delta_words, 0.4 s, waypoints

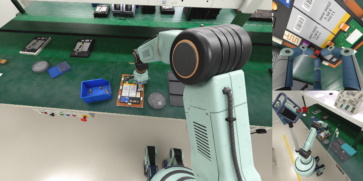R 25 614 426, -1 100 1, 5 -1 100, 21, tips 0 -20 133, 16 8 132, -15 8 131. Base. Head 5 58. Camera 636, 0 85 53, 100 0 0

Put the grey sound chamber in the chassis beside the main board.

R left 1 up 16 tipaway 0 open 1t500501500i500501500m499501501 B500500500
